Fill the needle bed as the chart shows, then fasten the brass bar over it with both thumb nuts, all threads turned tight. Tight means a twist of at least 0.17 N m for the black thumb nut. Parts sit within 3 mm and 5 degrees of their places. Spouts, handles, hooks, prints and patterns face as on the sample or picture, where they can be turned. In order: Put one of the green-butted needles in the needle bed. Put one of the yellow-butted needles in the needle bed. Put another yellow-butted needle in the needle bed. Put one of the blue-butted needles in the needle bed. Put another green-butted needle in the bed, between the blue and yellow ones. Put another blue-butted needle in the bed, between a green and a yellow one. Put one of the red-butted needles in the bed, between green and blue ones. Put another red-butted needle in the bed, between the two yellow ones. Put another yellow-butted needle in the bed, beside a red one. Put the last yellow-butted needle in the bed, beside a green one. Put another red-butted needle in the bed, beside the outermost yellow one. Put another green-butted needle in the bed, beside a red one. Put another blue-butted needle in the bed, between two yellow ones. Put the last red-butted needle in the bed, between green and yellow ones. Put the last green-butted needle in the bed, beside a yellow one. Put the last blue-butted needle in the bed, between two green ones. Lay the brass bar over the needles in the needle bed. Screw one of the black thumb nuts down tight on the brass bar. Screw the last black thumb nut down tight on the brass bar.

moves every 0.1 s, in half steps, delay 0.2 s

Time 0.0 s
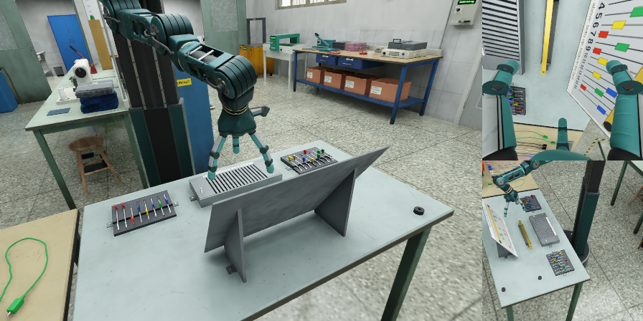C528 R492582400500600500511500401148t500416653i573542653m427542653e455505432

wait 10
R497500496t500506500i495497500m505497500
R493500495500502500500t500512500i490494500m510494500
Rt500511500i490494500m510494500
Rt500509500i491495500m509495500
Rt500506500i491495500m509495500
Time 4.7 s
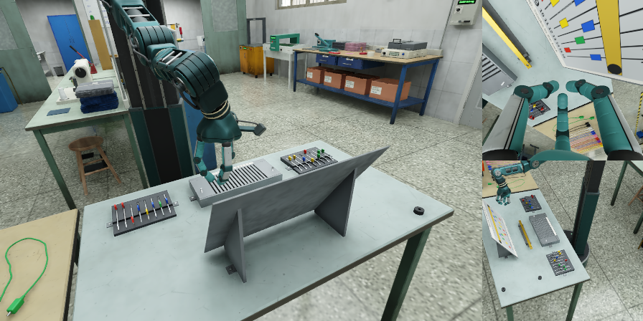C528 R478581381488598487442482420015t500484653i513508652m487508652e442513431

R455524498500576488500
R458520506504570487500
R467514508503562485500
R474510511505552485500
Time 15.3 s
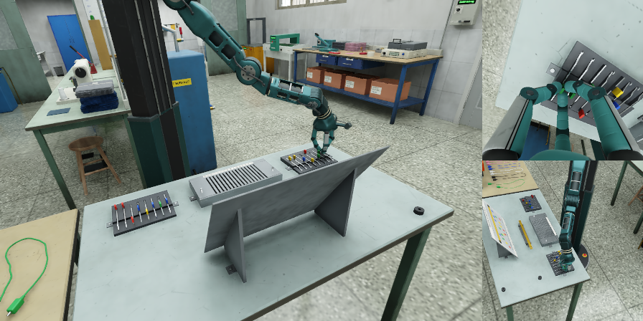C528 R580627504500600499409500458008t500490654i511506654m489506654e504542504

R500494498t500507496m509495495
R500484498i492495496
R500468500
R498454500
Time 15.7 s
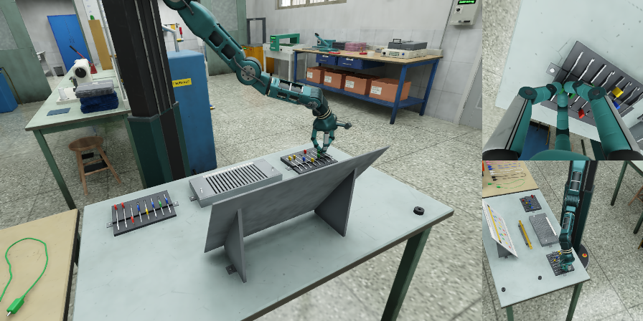C528 R580627504500600499409500458006t500490652i510506652m490506653e504542504

R489450496
R473458487
R447474476
R424488463
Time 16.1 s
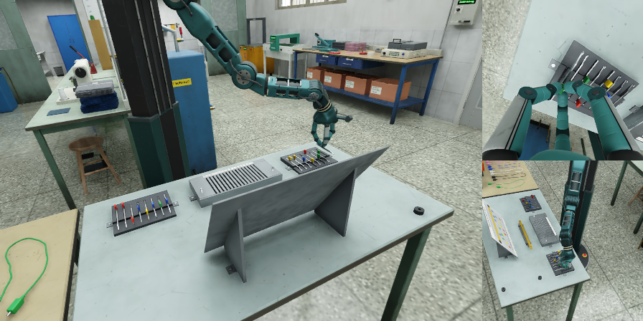C528 R579619503500600499409500458006t500490652i510506653m490506652e499546504

R404498455
R393500449
R388502448
R390500445
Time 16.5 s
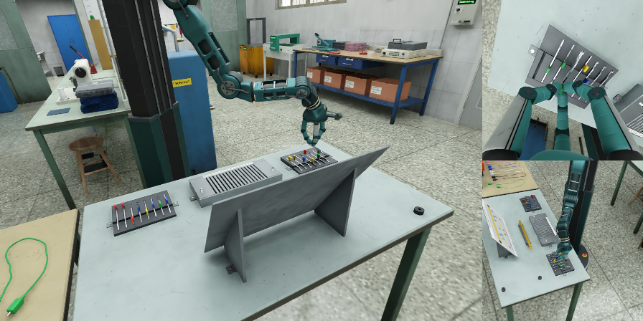C528 R564615497501600499409500458006t500490652i510506653m490506652e483555503

R390500447
R390502447
R390502447
R390500445i493495496m507495496
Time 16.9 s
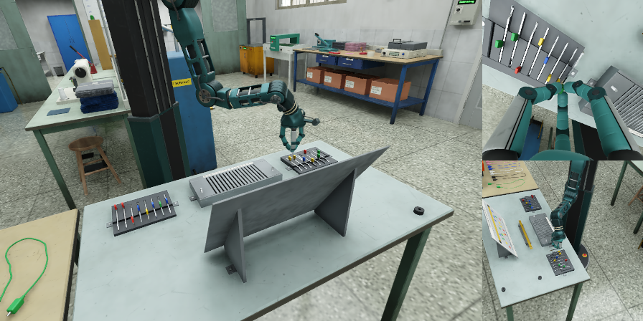C528 R540615486501600500409501458006t500490652i510506653m490506652e463561504

R390500445
R390502447i493495496m507495496
R397502450i493495496m507494496
R408502454i493494496m507494496
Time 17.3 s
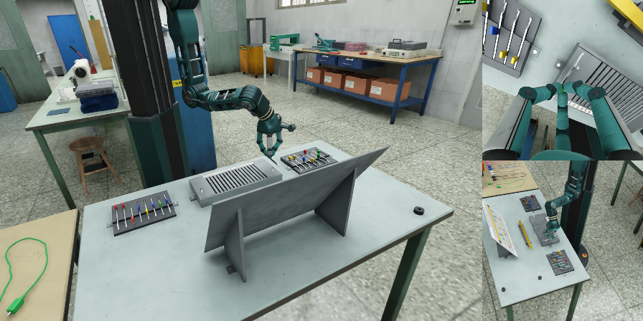C528 R517615475501600500409501458006t500490652i510506652m490506652e450562509

R433506466i493494496m507494496
R457512478i493494496m507494496
R477520488i493494496m507494496
R493526493i493494496m507494496
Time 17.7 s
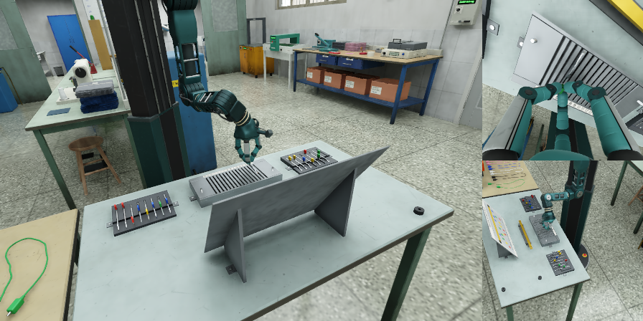C528 R498615466501600500409501458006t500490652i510506653m490506652e446562515

R500522498i493494496m507494496
R502514498i493494496m507494496
R500506500i493494496m507494496
Rt500507497i493494496m507494496
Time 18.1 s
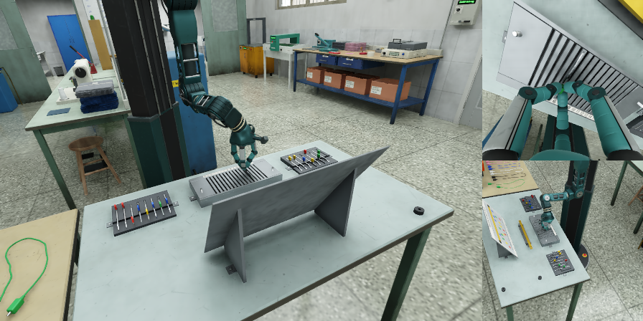C528 R495620464500600500409500458006t500490652i510506653m490506652e446562515

Ri493494496m507494496
Ri493494496m507494496
Ri494494496m506494496
Rt500506497i497496497m501497498
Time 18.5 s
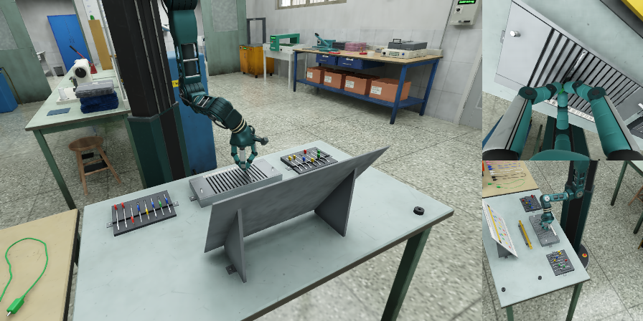C528 R495621464500600499409500458006t500489653i509505652m491505652e446562515

Ri497496497m501497498
R500494500i498496498m500497499
R500490500t500507497i498496498m501496499
R500482500i498496499m502496499
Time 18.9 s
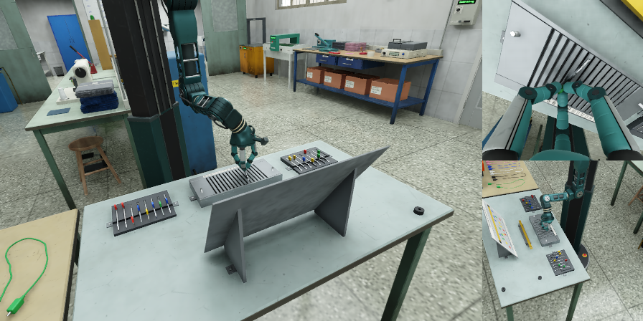C528 R495621464500600499409500458004t500490652i509505651m491505652e446562515

R500474500t500506497i498496499m503496498
R502468500498500498500i499496499m503495498
R504466501493498495500i499497498m504495497
R509464506486492490500i499497498m504495497
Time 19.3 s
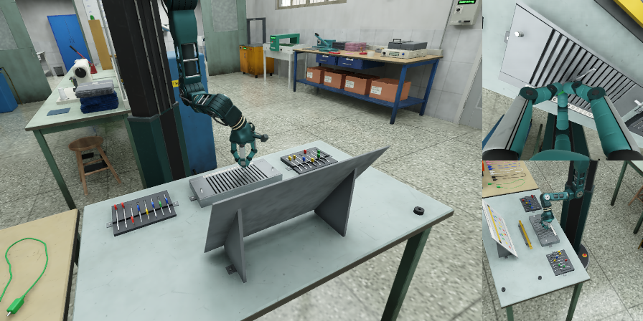C528 R495617464500600499409500458004t500491652i508505652m490506652e446562515

R516464507477486486500i499497498m504495497
R526486497464482480500i499497499m503495497
R537510483453480476500i499497499m503495497
R549512466446480474500i499497499m504495497
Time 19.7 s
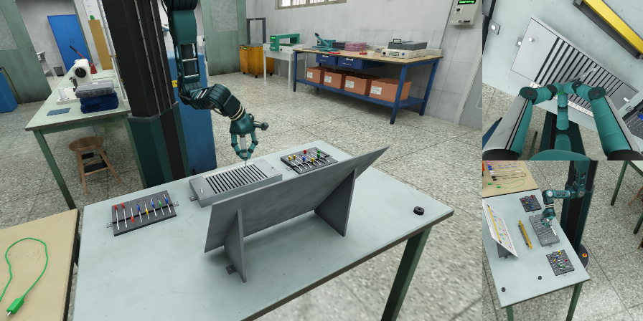C528 R497610465507599489412501453004t500491652i509505651m490506652e444562519

R553498457446482474500t500506497i498496499m505494497
R544484463453484478500i497495499m506493497
R525482481464488484500t500507496i497495498m506493496
R493504518483492495500t500506497i498496499m505494497
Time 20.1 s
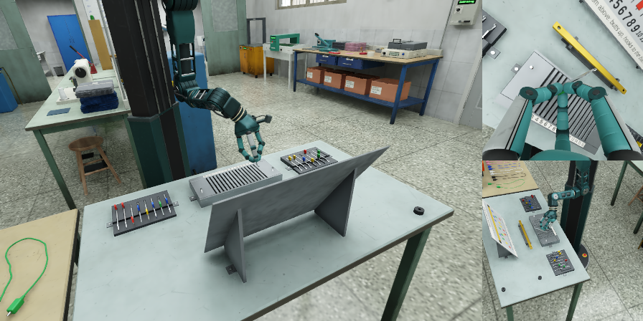C528 R507610458527586457419496441004t500491652i509505651m490506652e438560525

R479516530t500505498i500497499m503495498
R485512519500500502500t500504498i500497499m504495498
Rt500505497i500497499m504495497
Ri499497499m504495497
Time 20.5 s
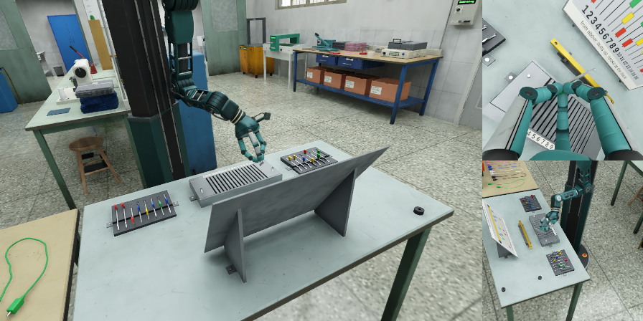C528 R508610459534577446423491437004t500491652i508505652m490506652e433559530

R502500498i499497499m504495497
Ri499497499m504495497
Ri499497499m504495497
R502498498i500497499m504495497
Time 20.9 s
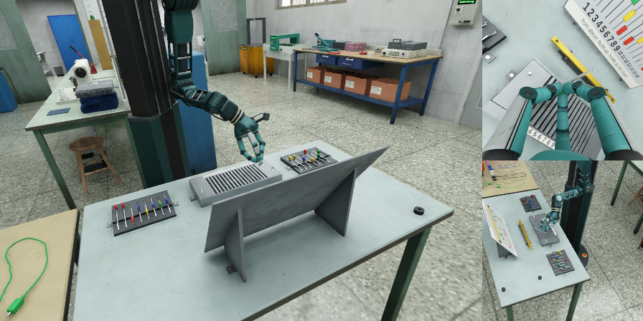C528 R507610459534577447422491437004t500491652i509505652m490506652e433558530

R505494493i500497499m504495497
R518482478495500497500i500497499m504495497
R538464454488500492500i500497499m504495497
R543460449488500490500i500497500m504495498
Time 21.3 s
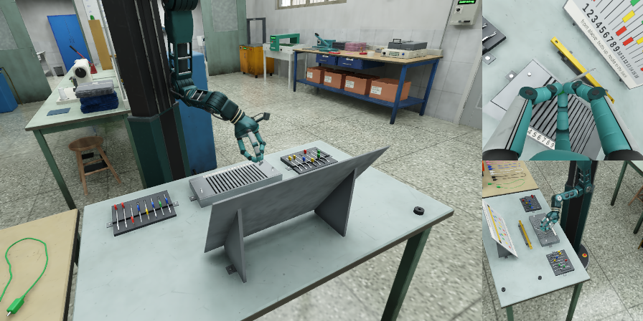C528 R508609458534577447422491438004t500491652i509505651m490506652e433559529

R532470465490498492500i500497500m504495498
R506496497496498499500i500497500m504495498
R475524531503498506500i499497499m504495497
R454544556510500508500i499497499m504495497
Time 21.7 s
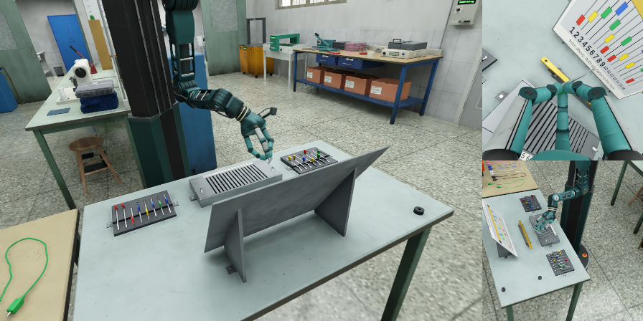C528 R515602450538571441422491438004t500491652i509505652m490506652e438561524

R460534546509500506500i499497499m504495497
R482516522i500497499m504495497
Ri500497499m504495497
Ri500497499m504495497
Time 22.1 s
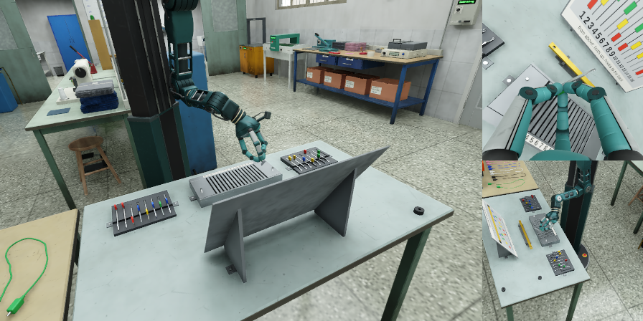C528 R509609458536575445423490437004t500491652i509505652m490506652e433559530

R502500498500500502500i500497499m505495497
Ri500497499m505495497
Ri500497499m505495497
R500498498i500497499m505495497
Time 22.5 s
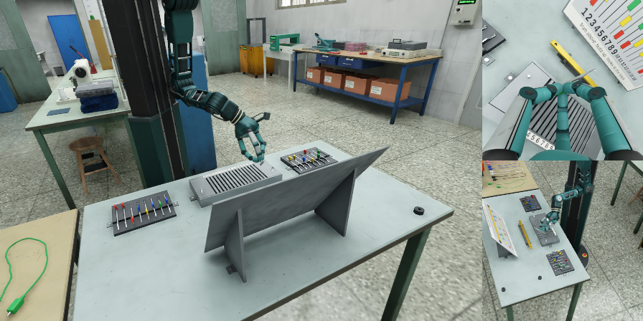C528 R508609458535576445423490437004t500491652i509505652m490506652e433559530

R505494493500500498500i500497500m505495498
R518482478495500495500i500497500m505495497
R538462454490500492500i500497500m505495497
R542460451488500492500i499497499m505495497
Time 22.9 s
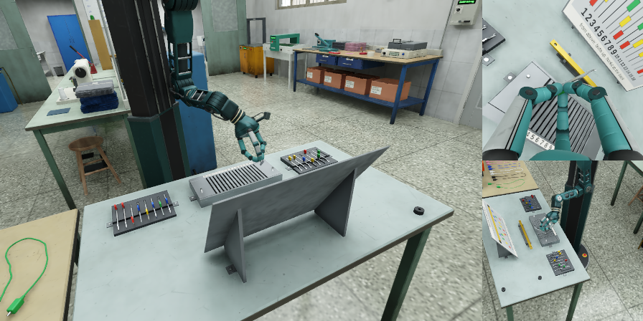C528 R509609458535576445423490437004t500491652i509505651m490506652e433559529

R527474469493502493500i500497499m505495497
R500502500500502498500i500497499m505495497
R470528534507500505500i500497499m505495497
R452544558512500510500t499505498i500497500m505495497
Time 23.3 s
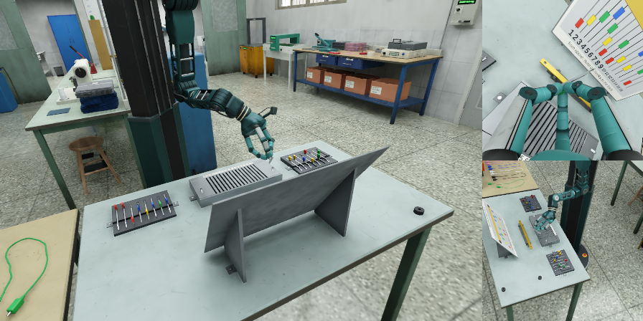C528 R516602449539570440422490438004t500491652i509505652m490506652e437560524

R464532546510500508500t499505498i500497500m505495497
R485514519t499505498i500497500m505495497
Ri500497499m505495497
Ri500497499m505495497
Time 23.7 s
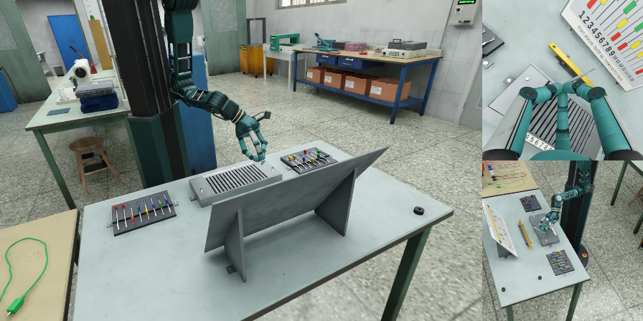C528 R509609458535575444423490437004t500491652i509505652m490506652e433559530

Rt499505497i500497499m505495497
Rt499505497i500497499m505495497
R498500502502498502500t499505497i500497499m505495496
R498500502507496507500t499505498i500497500m505495497
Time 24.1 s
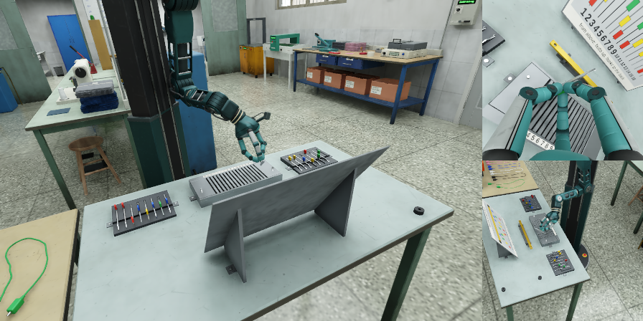C528 R509609458535576445423490437004t500491652i509505652m490506652e433559530

R496502503512494512500t499505498i500497500m505495497
R495504505517490517500t499505498i500497499m505495497
R492508510522488520500i500497499m505495497
R490510510524486522500t499505497i499497498m505494496
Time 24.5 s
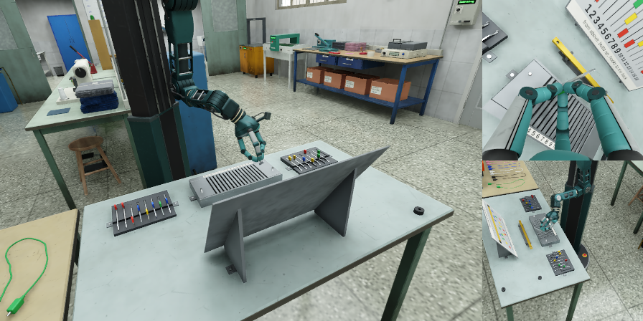C528 R508609459533580449425490435004t500491652i509505652m490506652e435559528

R488514512527486523500t499505497i499497499m506494496
R488516514527486525500t499506497i499497499m506494496
R488518514527486525500t499506497i499497499m506494496
R488518512527486523500t499506497i498496499m507493496
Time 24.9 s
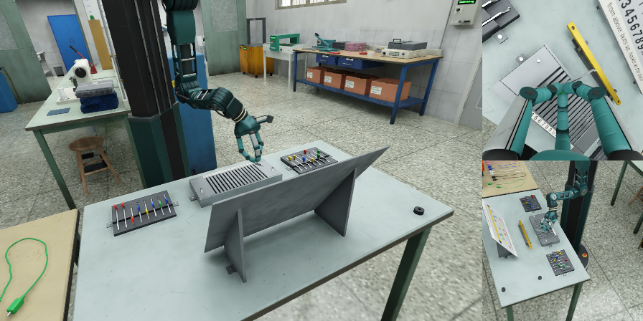C528 R506612462524591467433491426004t500491652i509505651m490506652e441561521

R490518512524486520500t499506497i498496499m507493496
R492518510520488519500t499506497i498496499m507493496
R494516509517492515500t499505498i499497499m506494496
R495516507512494512500t499504498i500498499m505495497
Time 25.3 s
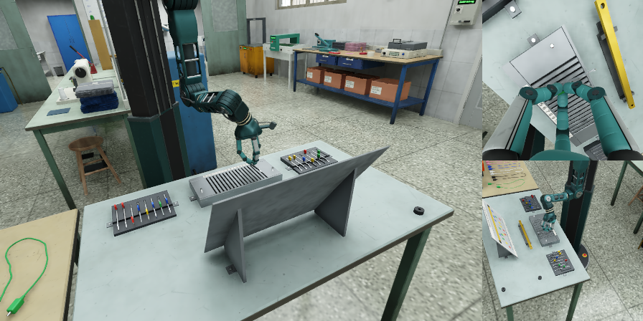C528 R503616465510599487443495418004t500491652i509505652m490506652e448562511

R497514505507496507500t499505498i500498499m505495497
R498512502t499505497i500497499m505495497
R500506500i500497500m505495497
Ri500497500m505495497
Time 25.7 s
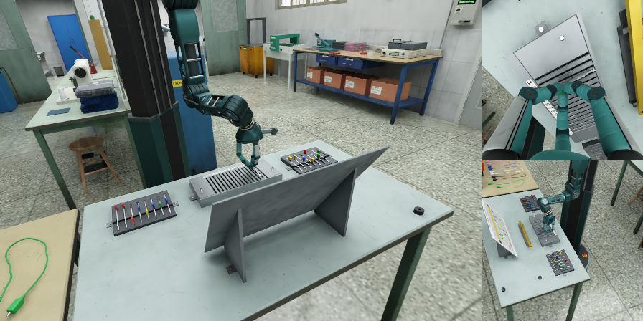C528 R501619467502600497447498415004t500491652i509505652m490506652e451562507

Rt499505498i500497500m505495497
Rt499505498i500497499m505495497
Rt499505498i500497499m505495497
Ri500497499m505495497
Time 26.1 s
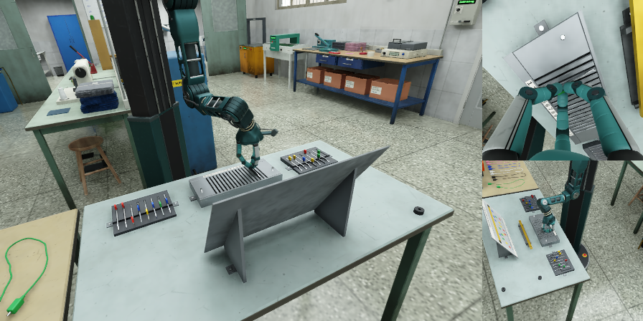C528 R501620467502600497447498415004t500491652i509505652m490506652e451562507

Ri500497499m505495497
R502502500500502500500t499505497i500497499m505495497
R504502499500504500500t499505497i500497499m505495496
R504504499500504500500t499505497i500497499m505495496
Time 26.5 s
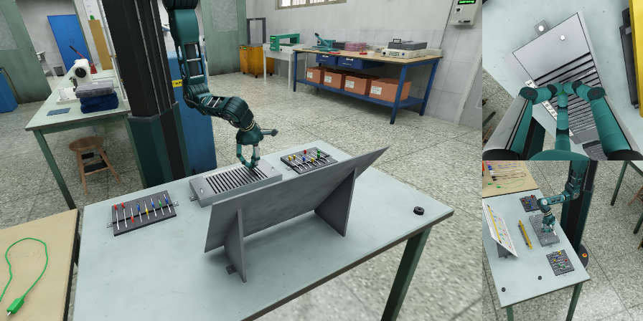C528 R501620467502600497447498415004t500491652i509505652m490506652e451562507

R502508500t499505498i500497500m505495497
R500512500t499505498i500497499m505495497
R500512500t499505498i500497499m505495497
R500510500i500497499m505495497
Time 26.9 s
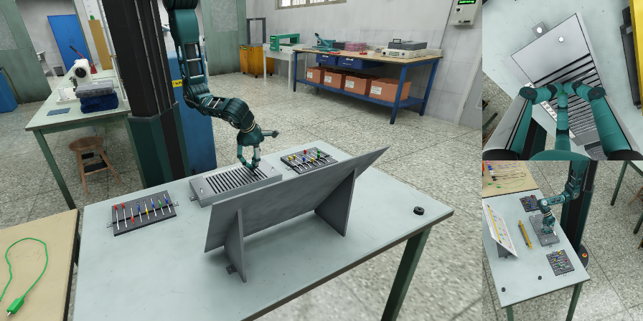C528 R502622467502600497445499416004t500491652i509505652m490506652e452562506

R500508500i500497500m505495497
Ri500497500m505495497
R500500500i499497500m505495497
Ri499497499m505495497
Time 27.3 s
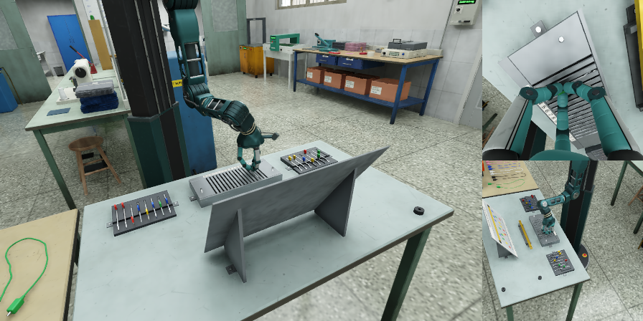C528 R502624467502600497445499416004t500491652i509505652m490506652e452562506

Rt499504498i500498499m504496498
Rt500501499i500499499m502498499
R500502500t500499500i501500500m499500500
Rt500499500i501501500
Rt500498500i502501500m498501500
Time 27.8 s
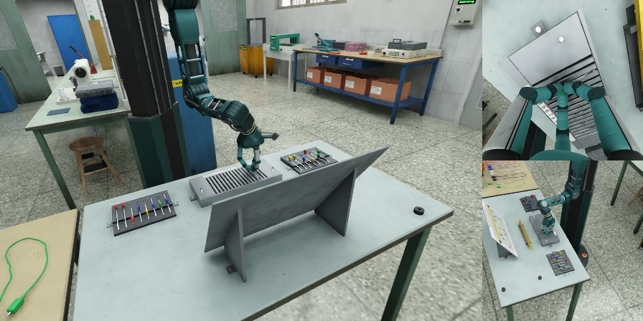C528 R502624467502600497445498416005t500491652i509505652m490506652e452562506

Rt500498500i503502500m498501500
Rt500496500i503502501m497502500
hold
Rt500497500i502501500m499500500
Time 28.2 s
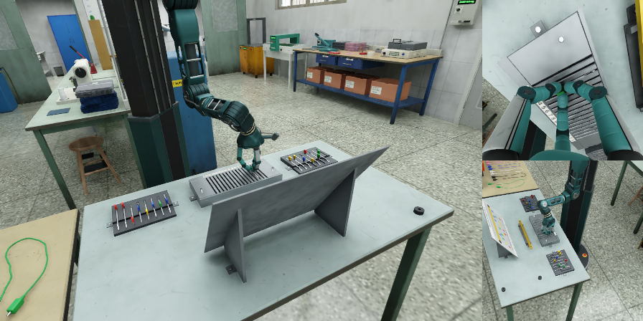C528 R502624467502600497445498416010t500488652i511506652m488507652e452562506

Rt500498500
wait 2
R500498500
R500494500
R500490500
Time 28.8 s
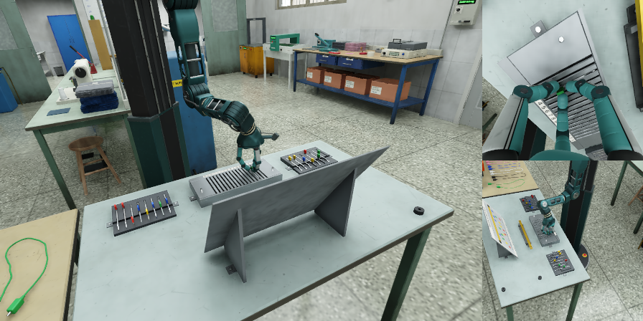C528 R502624467502600497445498416015t500484652i513508652m487508652e452562506

R500480500
R502472502
R513476504
R528486509502502502500
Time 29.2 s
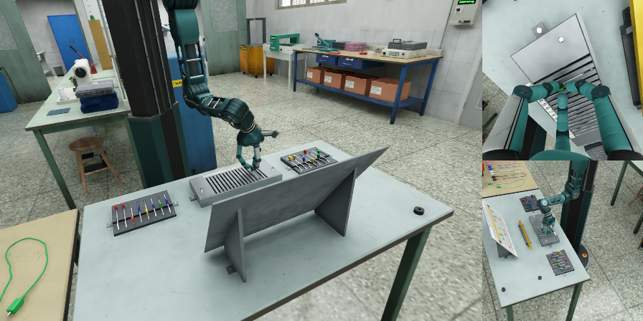C528 R502621467502600497445498416015t500484652i513508652m487508652e451562507

R554494516
R580500524
R601502528
R610502532502502500500
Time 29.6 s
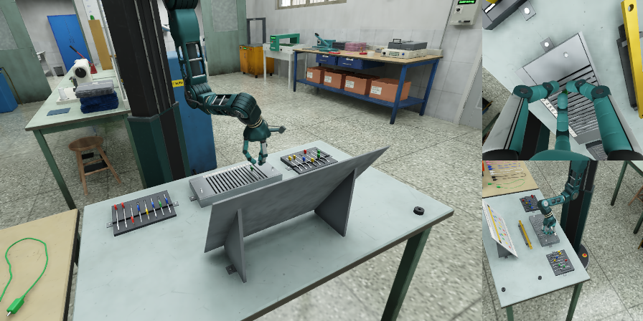C528 R510618469501600498444499417015t500484652i513508652m487508652e454562505

R616500533
R616500533502502500500
R616500533
R614502531502500500500
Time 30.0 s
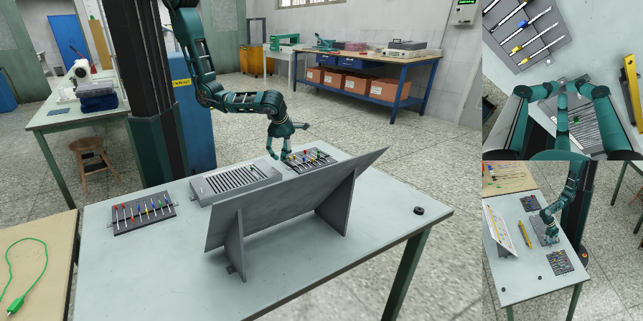C528 R534618476500600498444499417015t500484652i513508652m487508652e466560498

R605502529
R590504526502502500500
R565514518
R539524511
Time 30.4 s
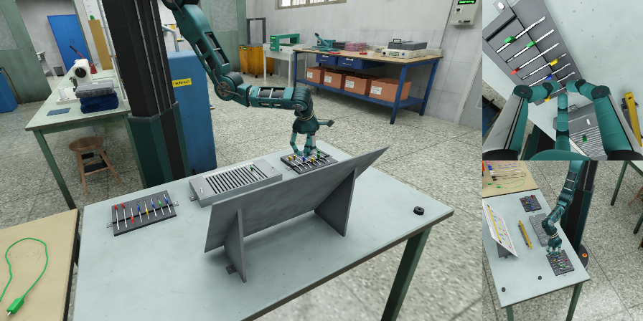C528 R557619482499600499443499418015t500484652i513508652m487508652e485553494

R517532505
R504536501
R500530500
R500518498
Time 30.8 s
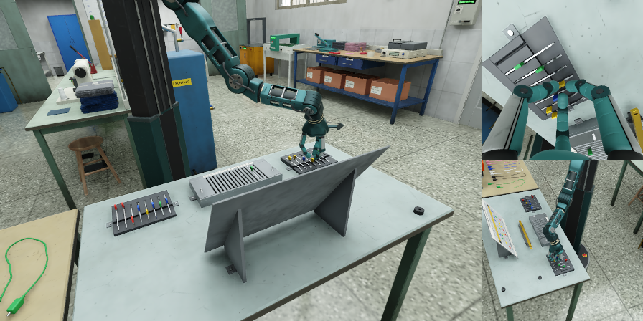C528 R564624484499600500443499418015t500484652i513508652m487508652e495546492

hold
hold
hold
hold
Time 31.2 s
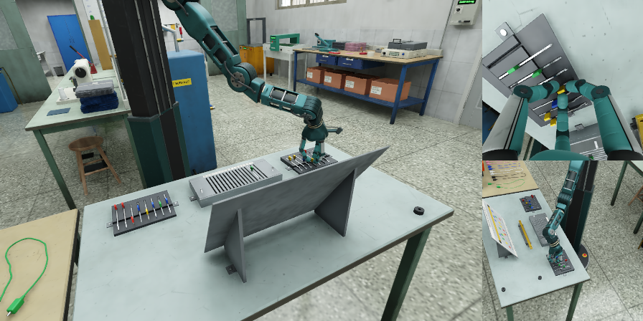C528 R564628484500600500443500418015t500484652i513508652m487508652e497545492

Rt500504500i497498500m504498500
hold
Rt500504500i496498500m504498500
Rt500504500i496498500m504498500
Rt500504500i496498500m504498500
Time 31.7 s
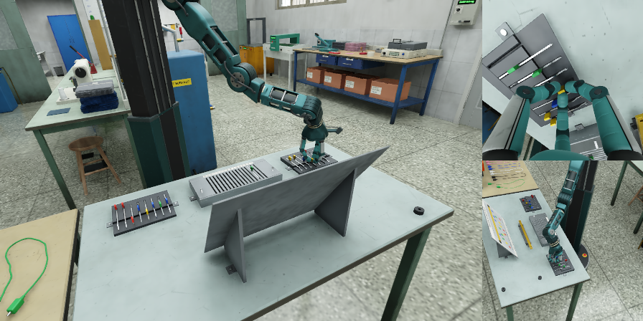C528 R564628484500600500443500418009t500488652i511506652m489506652e497545492

Rt500501500i499500500m501499500
Rt500503498i496498497m505497497
Rt500506496i492495495m509495494
R500498500t500507495i491495494m510494493
R500492500t500507496i492496495m509495494
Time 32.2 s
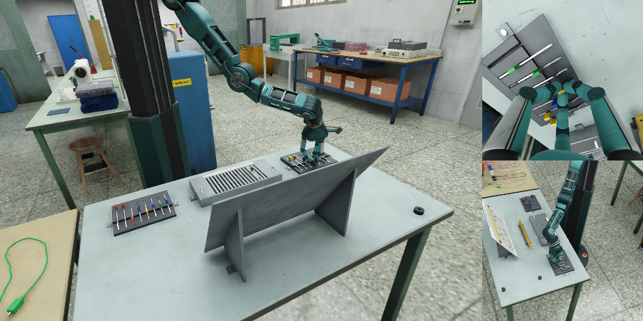C528 R564628484500600500443500418006t500489653i509505652m491505653e497545492

R500478500i493496496
R500458500i494497497m508495495
R497444496498496498500
R494444489493488495500
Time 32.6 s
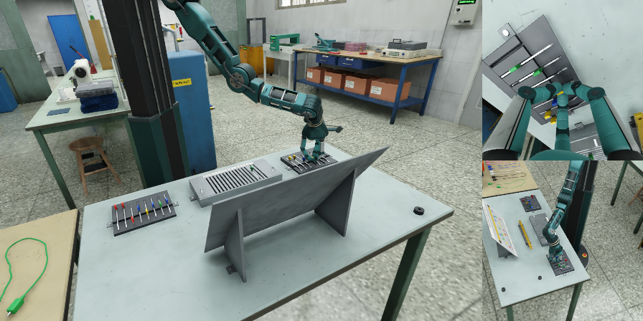C528 R564626484500600500443500418003t500490651i507504651m492505652e496546492

R489450476484474493500
R484454458472456491500
R478462449465440488500
R474476448461428487500
